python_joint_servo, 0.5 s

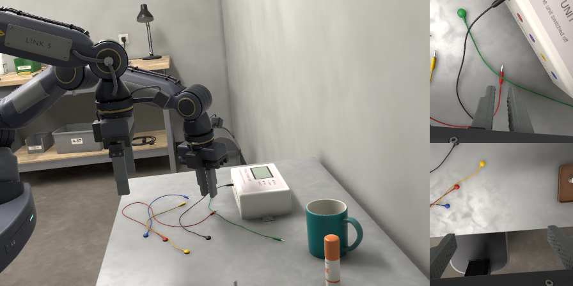R joints -19 23 -17 91 -15 69 8, 475 -227 194, 0 0 -100, 0 -100 0, 110. L joints -28 72 -12 42 -13 73 78, 632 -19 65, 6 7 -100, 78 -62 0, 15. Torso joints 475. Camera 605 -1104 491, 5 96 -27, 99 -8 -10
right.servo_j([-0.326, 0.400, -0.296, 1.589, -0.253, 1.197, 0.147])
right.gripper.move(0.110)
left.servo_j([-0.480, 1.264, -0.206, 0.729, -0.221, 1.276, 1.370])
left.gripper.move(0.015)
torso.move(0.475)

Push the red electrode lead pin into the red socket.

left.servo_j([-0.489, 1.307, -0.209, 0.774, -0.220, 1.195, 1.402])
